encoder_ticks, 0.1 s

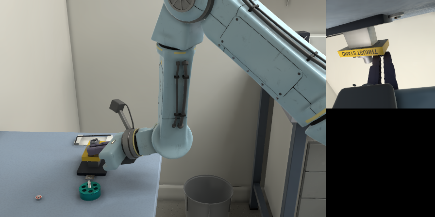R joints 32 49 -6 124 132 82 -17, 568 -285 62, 93 -22 -28, 22 97 -1, 5. Torso joints 535. Base. Camera 360 487 502, 6 -92 -40, -100 -6 -1
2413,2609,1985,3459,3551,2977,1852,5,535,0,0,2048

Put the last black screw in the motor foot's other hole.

2413,2609,1985,3459,3552,2977,1852,20,535,0,0,2048
